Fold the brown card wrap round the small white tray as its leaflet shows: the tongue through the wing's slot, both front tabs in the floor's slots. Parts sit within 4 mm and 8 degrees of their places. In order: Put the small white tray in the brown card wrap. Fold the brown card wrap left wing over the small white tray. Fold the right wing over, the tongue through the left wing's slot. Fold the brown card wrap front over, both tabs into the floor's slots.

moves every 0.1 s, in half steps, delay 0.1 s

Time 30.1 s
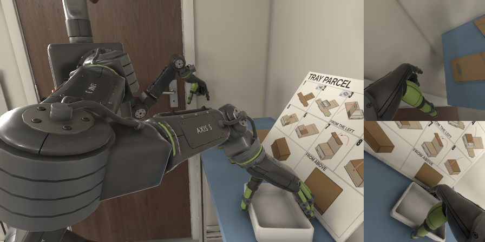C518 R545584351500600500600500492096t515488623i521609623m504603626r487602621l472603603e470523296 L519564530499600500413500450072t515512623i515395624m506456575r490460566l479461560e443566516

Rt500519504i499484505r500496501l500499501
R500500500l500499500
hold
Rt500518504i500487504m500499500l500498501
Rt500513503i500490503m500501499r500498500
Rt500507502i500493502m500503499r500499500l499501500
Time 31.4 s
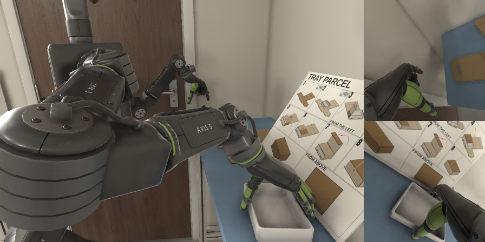C518 R545584351501600500600499492096t515484622i521608623m504605625r487601622l472601604e470523296 L519564530499600500413500450072t515512623i515395624m506456575r490460566l479461560e443566516

Rl500505497
hold
Rl500499500
Rl500498501
hold
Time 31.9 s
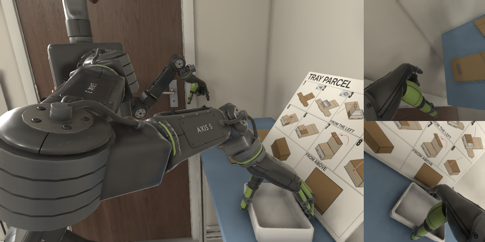C518 R545584351500600500600500492096t515484622i521608623m504605625r487601622l472602604e470523296 L519564530499600500413500450072t515512623i515395624m506456575r490460566l479461560e443566516

Ri499493502l500499501
hold
hold
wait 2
Ri500494502l499501499
hold
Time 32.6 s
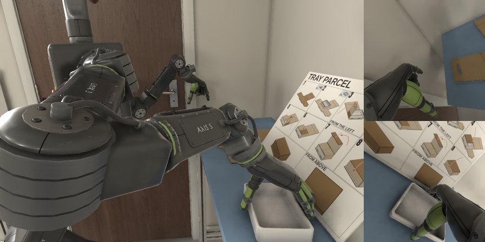C518 R545584351500600500600500492096t515484621i521608623m504605625r487600622l472600604e470523296 L519564530499600500413500450072t515512623i515395624m506456575r490460566l479461560e443566516

Rl499505497
Rl500506497
hold
hold
Rl500499501
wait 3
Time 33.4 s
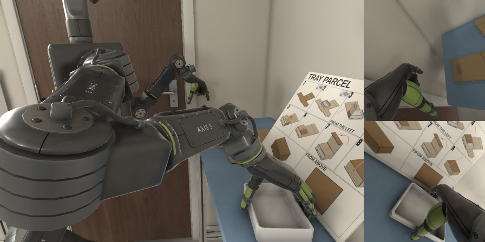C518 R545584351500600500600500492096t515484621i521608623m504605625r487600622l472605602e470523296 L519564530499600500413500450072t515512623i515395624m506456575r490460566l479461560e443566516

hold
R496498500
R496494500
R496486501e496508501
R498478501500500500500
R498470501
R496464501
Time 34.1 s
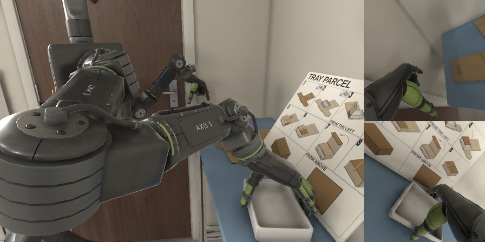C518 R545580351500600500600500492096t515484621i521607624m504605625r487600622l472605602e469523296 L519564530499600500413500450072t515512623i515395624m506456575r490460566l479461560e443566516

R496460501
R498462501
R498476501
hold
hold
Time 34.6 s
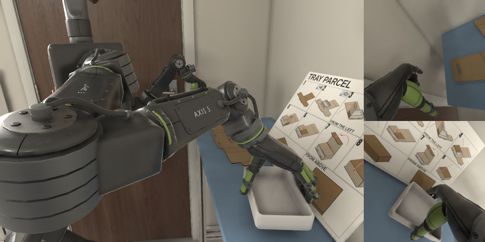C518 R545574351500600500600500492096t515484621i521607624m504605625r487600622l472605602e469523296 L519564530499600500413500450072t515512623i515395624m506456575r490460566l479461560e443566516

hold
hold
R499494507 L498500501t500499501i500502501
R500492539498498501500 L507502497498508501500t500488501i500517499
R502490575498496501500 L516506491496514500500
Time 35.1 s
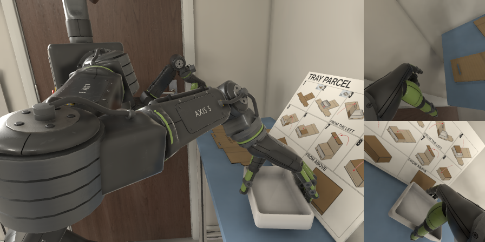C518 R545573354500600500600500492096t515484621i521607624m504605625r487600622l472605602e473522296 L520564529499600500412499452068t515510623i515399625m506456575r490460566l479461560e443566516

R504490591497494499500 L522508491496516500500t500486501i500513496
R502490592497494499500 L522510491496518500500i501513483
R500492591498494501500 L522508489496518500500t500497498
R498494591498494501500 L522508489497516499500t500494493i500503492
R497494594498494501500 L520508490497516499500t500490486i500501497
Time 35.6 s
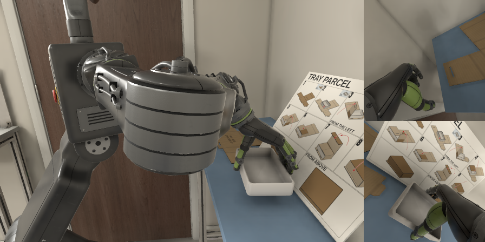C518 R546572381500600497600500498096t515484622i521607624m504605625r487600622l472605602e503514306 L527567526498600496405497468040t516493622i516421610m506456575r490460566l479461560e446565515

R498494596498496501500e608462586 L520508490496518500500t500489484
R498496598497496499500e603458595 L522508489496518500500t501491494i501504497m500500499l500500499
R498498598497494499500 L522508491496518500500t500492504i501510496m500500497r500499498l500499498
R495500601498494501500 L520508490496516500500t500501500i500499500m500501500r500499500l501500500
R493500602498496501500 L522510489496516500500t499499497i500502500m500501500r500500499l501500500
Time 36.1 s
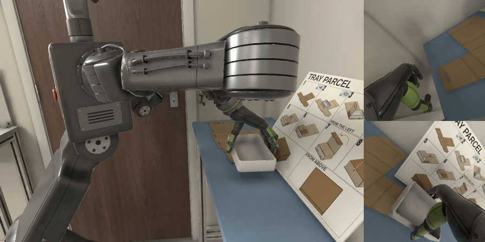C518 R546573408500600495600500502096t515484622i521607624m504605625r487600622l472605602e529506333 L534570523497600492401495484026t516482613i517427607m506457573r490459565l479461559e449562514

R495498599497496499500e553484617 L522508489496518500500t500503494i499494502m500500502r500500501l500500501
R495500599497496499500e542486615 L522508489497518499500t500501495
R495500595497496499500e531492604 L522508489497516499500
R495500588498496501500e520498598 L520506490496516500500i500499500e514482503
R496500581e514502587 L510504494e507486508
